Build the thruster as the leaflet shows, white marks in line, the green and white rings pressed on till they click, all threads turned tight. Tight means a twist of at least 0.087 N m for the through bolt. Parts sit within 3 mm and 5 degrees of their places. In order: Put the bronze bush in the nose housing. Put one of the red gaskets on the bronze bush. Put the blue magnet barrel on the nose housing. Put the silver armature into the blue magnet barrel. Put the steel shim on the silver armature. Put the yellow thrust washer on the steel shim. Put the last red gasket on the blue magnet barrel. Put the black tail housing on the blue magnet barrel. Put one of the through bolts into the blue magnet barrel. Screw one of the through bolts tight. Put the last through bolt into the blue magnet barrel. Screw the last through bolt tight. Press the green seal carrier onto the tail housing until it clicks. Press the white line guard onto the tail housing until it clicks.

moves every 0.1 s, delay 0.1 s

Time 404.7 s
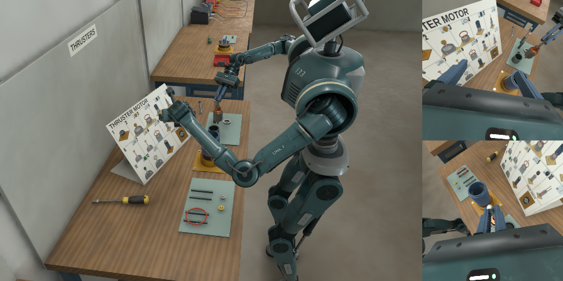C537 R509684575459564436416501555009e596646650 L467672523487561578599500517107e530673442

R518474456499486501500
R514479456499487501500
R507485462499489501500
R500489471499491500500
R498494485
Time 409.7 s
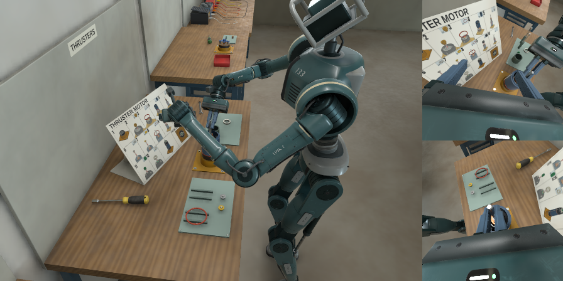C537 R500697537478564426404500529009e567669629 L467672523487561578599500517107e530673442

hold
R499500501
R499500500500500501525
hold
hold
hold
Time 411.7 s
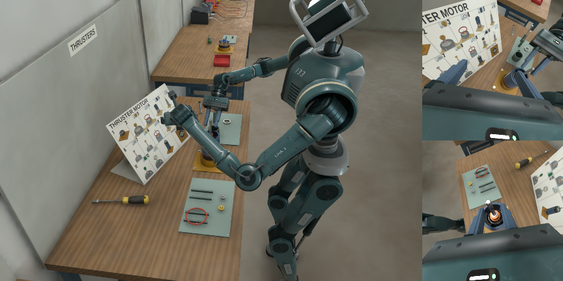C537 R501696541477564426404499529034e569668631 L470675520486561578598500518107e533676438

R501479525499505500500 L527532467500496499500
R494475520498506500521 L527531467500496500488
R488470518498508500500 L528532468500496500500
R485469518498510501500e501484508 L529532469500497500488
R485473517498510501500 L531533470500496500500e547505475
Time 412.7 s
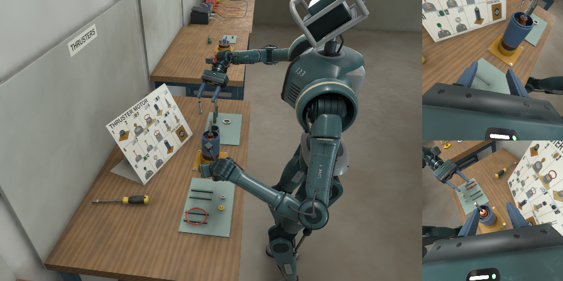C537 R495675559461560430413500549060e576656641 L500709487474561575594499534059e580685410

L528535481499494499500
L524534485500494499500
L516531491500495500500e526503507
L510527496499495500500
L504517498
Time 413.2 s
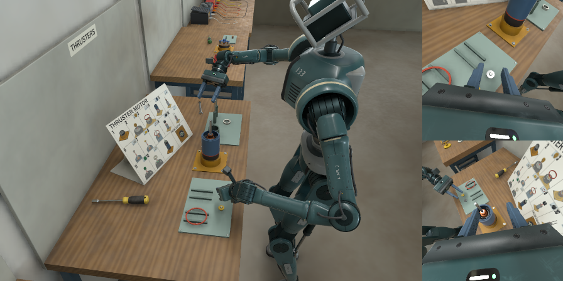C537 R495675559461560430413500549060e576656641 L513727478467562571590499543039e600683408

hold
hold
hold
hold
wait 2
L497509505500499500500
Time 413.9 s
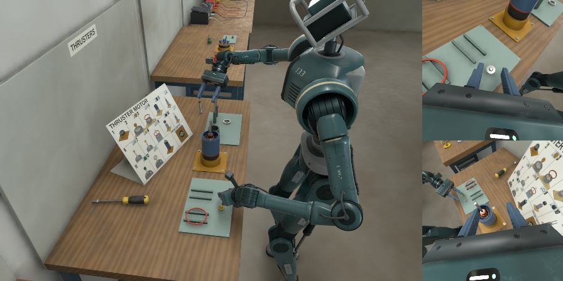C537 R495675559461560430413500549060e576656641 L514731477465562570589499545039e602684410

L495517510
L495518511
L495514508
L497508505
L500503502
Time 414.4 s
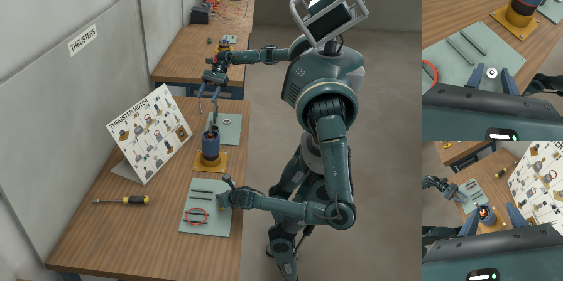C537 R495675559461560430413500549060e576656641 L512739482464562570589499546039e600688414

hold
L500500499501500500497
hold
L500500500500500500497
hold
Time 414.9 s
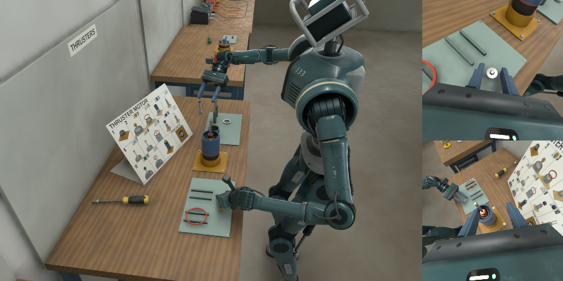C537 R495675559461560430413500549060e576656641 L512739482464562570589499546033e600688414

L500500500500500500497
L500500500
L500500500500500500497
hold
L500500500500500500497
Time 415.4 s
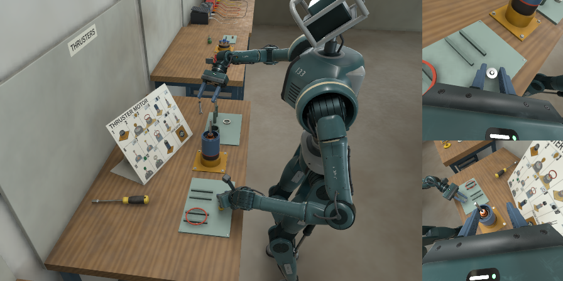C537 R495675559461560430413500549060e576656641 L512739482464562570589499546027e600688414

hold
L500500500500500500497
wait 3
L500491500
L499482502500501500500
L497474507500504500500
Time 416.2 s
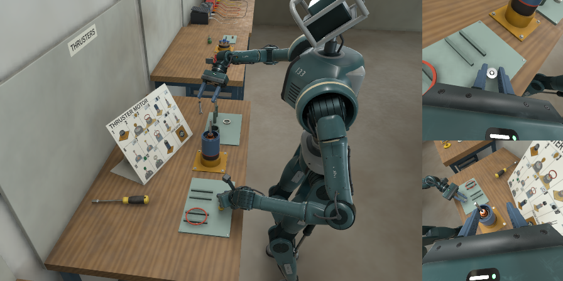C537 R495675559461560430413500549060e576656641 L512737482464562570589499546023e600688414

L494468513500507500500
L493463520500509500500
L492461525500510500500
L491460529500509500500e467505507
L490462531501509500500e465507512
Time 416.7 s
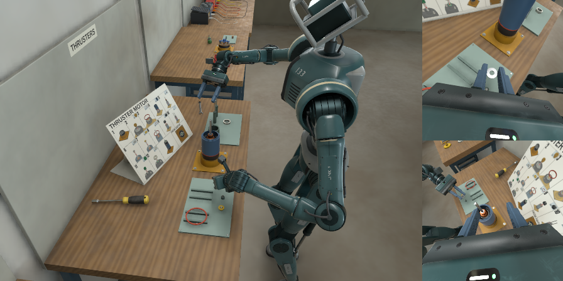C537 R495675559461560430413500549060e576656641 L509720490473562574594499535023e589687412

L490463533501509500500e462507516
L491465534500508500500
L491466536500507500500
L491467536500507500500
L492469537500508500500
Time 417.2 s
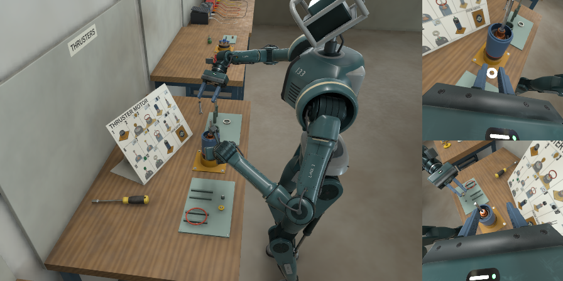C537 R495675559461560430413500549060e576656641 L504700508485562577598499520023e569690420

L492470539501508500500
L493473540501508500500
L495475539500508500500
L497481533500508500500
L499487525500507501500
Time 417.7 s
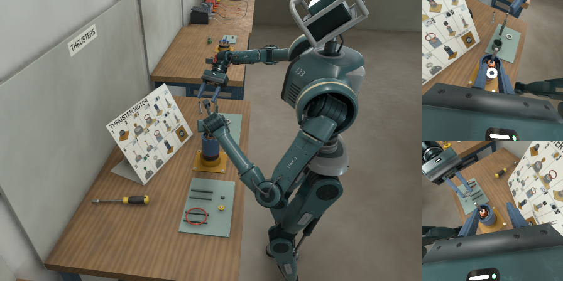C537 R495675559461560430413500549060e576656641 L501685528496562578600499505023e547688436

L500494514
L500498505501501500500
L500500500
hold
hold
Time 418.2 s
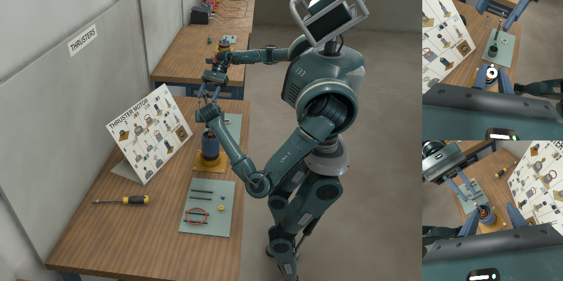C537 R495675559461560430413500549060e576656641 L500682535501562579600500499023e542686442

hold
hold
L500500507499500500500e498501509
L500501514
L500502516498500500500
L500504512
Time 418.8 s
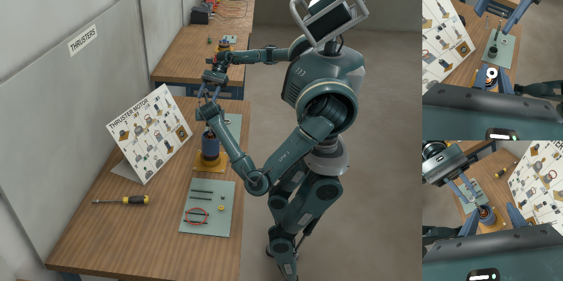C537 R495675559461560430413500549060e576656641 L500682539501563578600500499023e542686445

L500504506
hold
hold
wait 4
L500504500
L500508501
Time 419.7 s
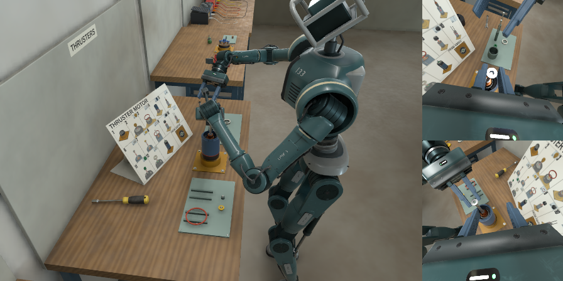C537 R495675559461560430413500549060e576656641 L500683541501563577600500499023e541686448

L500511500
L501512500
L500518500
L500524500
L500527500
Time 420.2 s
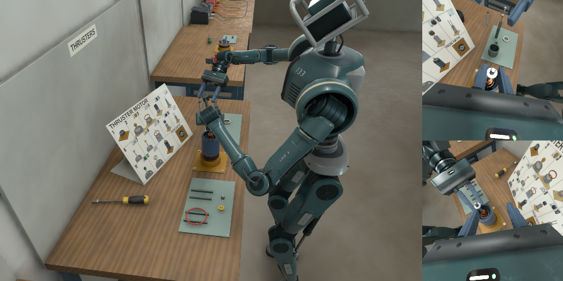C537 R495675559461560430413500549060e576656641 L500691541501563577600500499023e543688447

L500526499
L501521500
L501515500
L501508500
hold
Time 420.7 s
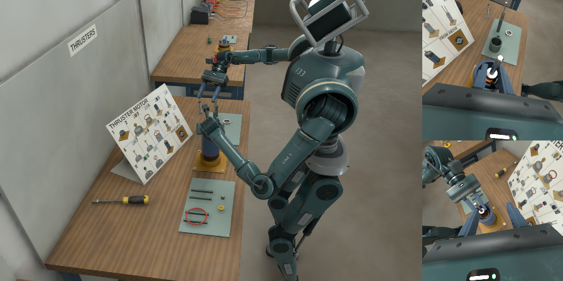C537 R495675559461560430413500549060e576656641 L500702541501563577600500499023e548691446

L500500500
hold
L500500500500500500513
hold
hold
hold
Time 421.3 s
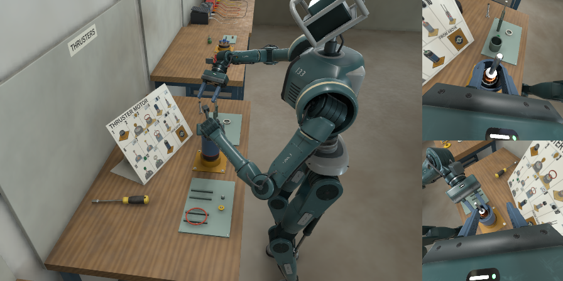C537 R495675559461560430413500549060e576656641 L501702541501563577600500499036e548691445

hold
hold
hold
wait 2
L500492497e500500500
L499485491e498498497
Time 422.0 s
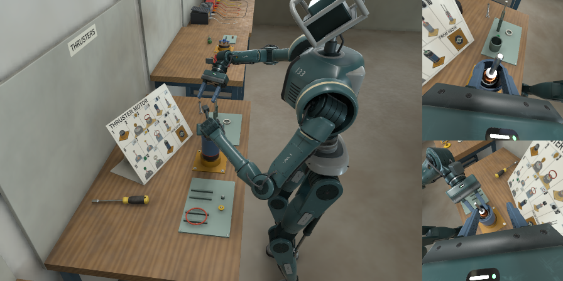C537 R495675559461560430413500549060e576656641 L501702541501563577600499499036e548691445

L500487479
L500493467500499500500
L501499458500493500500
L503502453500487500500
L506506452500484500500e538502462
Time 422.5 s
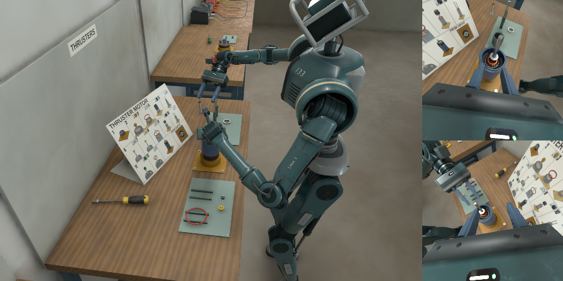C537 R495675559461560430413500549060e576656641 L501698525495563577600500506036e552690435

L507508451500484500500e543499463
L509510450500484500500e546495463
L511511451499484500500e548491465
L513514453499484500500
L514516454500485500500
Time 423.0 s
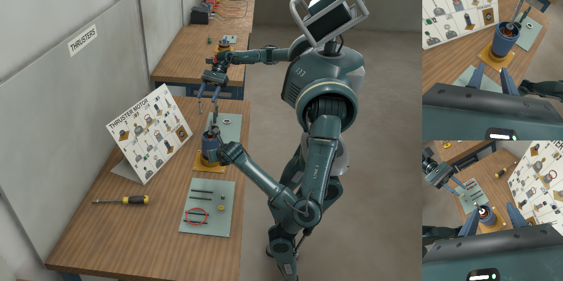C537 R495675559461560430413500549060e576656641 L506702499472564572593500536036e575688415

L514519454500485500500
L514522455500485500503
L513526457499484500500e551487496
L513530459499484500500e550491504
L510535464499483500500
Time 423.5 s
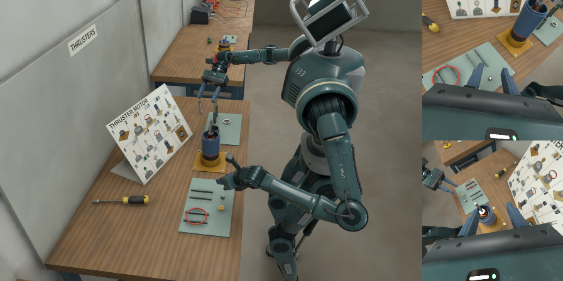C537 R495675559461560430413500549060e576656641 L513714475453564561579500561039e602679405

L505538470500483500500
L499534481500486500500
L496528490499489500500
L497516497499493500500
L499505499
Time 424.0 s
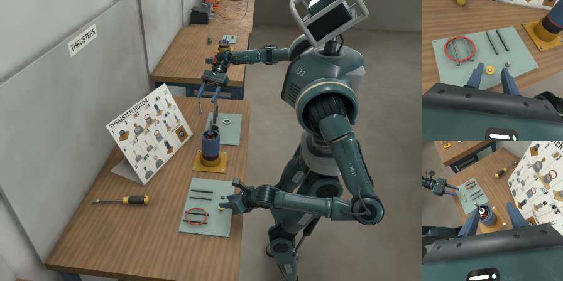C537 R495675559461560430413500549060e576656641 L513731463439564547561500579039e618682414

L500501500500500500500
L500500500
hold
hold
hold
L496509503
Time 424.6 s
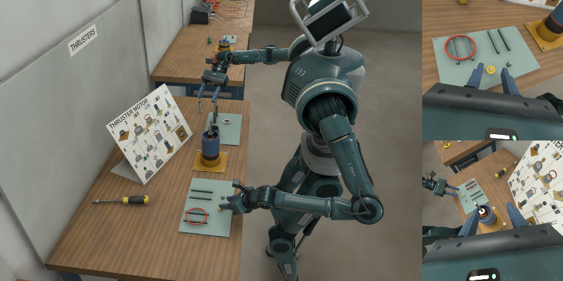C537 R495675559461560430413500549060e576656641 L513731463438564546561501580039e618683415

L491518506
L490519507
L492514506
L496508503
L499503501
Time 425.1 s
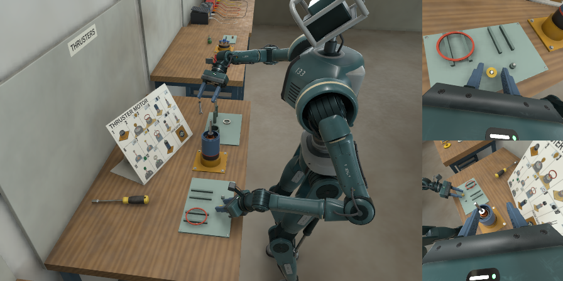C537 R495675559461560430413500549060e576656641 L510738466438564547561500579039e614687418

hold
L501500500500500500497
L500500500500500500496
L500500500500500500497
hold
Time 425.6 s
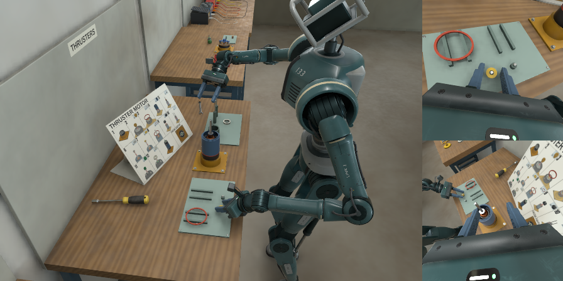C537 R495675559461560430413500549060e576656641 L509739466438563547561501579035e614687419

L500500500500500500497
hold
L500500500500500500497
hold
L500500500500500500497
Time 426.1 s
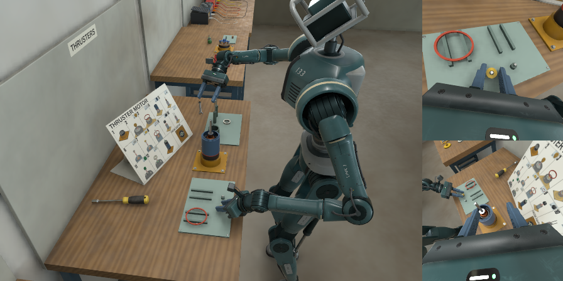C537 R495675559461560430413500549060e576656641 L509739466438563547561501579027e614687419

hold
L500500500500500500497
hold
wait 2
L500490501500501500500
L500480504500503500500
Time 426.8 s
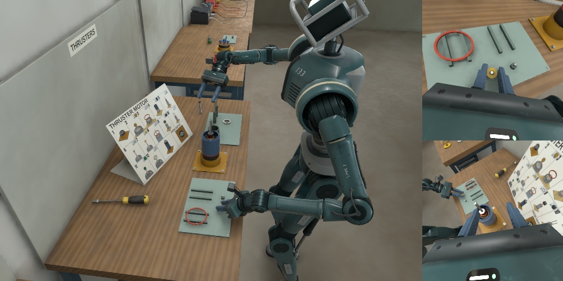C537 R495675559461560430413500549060e576656641 L509739466439564547561500579023e614687419

L499470512500507500500
L498463521500511500500
L496459529500514500500
L495457534500515499500
L494458537500515499500
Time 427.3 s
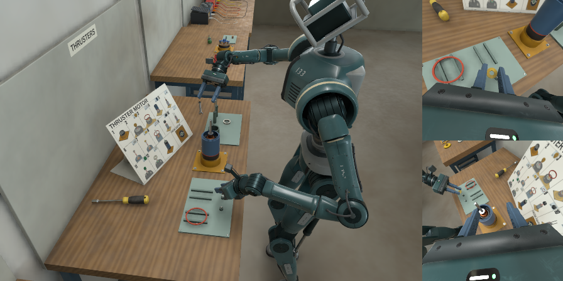C537 R495675559461560430413500549060e576656641 L509720476448564557574501567023e608686414

L494460539501514500500
L494462541501513500500
L493464543500513500500
L493466545500513500500
L493468546501512500500
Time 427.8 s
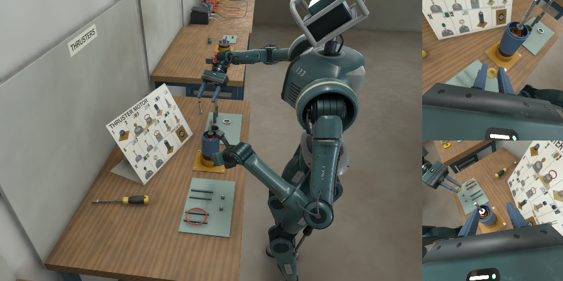C537 R495675559461560430413500549060e576656641 L505700498464564568588501547023e584690415

L493471547501511500500
L494473548500511500500
L494476549500511500500
L495480548501510500500
L497485541501509500500e471497536
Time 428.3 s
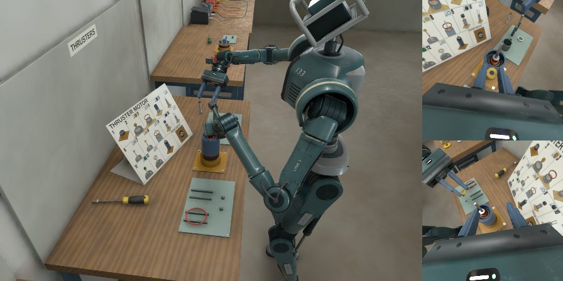C537 R495675559461560430413500549060e576656641 L502685524479564574596500527023e556691432

L499490531500507500500
L500494518500504500500
L499498505
hold
hold
